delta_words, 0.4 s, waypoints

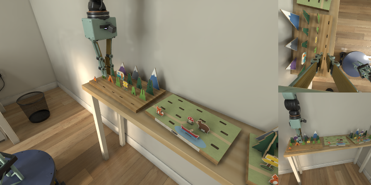R -162 294 659, 2 100 0, -70 1 -71, 16. Camera 1184, 0 54 84, 100 0 0

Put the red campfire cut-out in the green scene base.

R left 87 down 14 away 79 ccw 1 tipleft 1
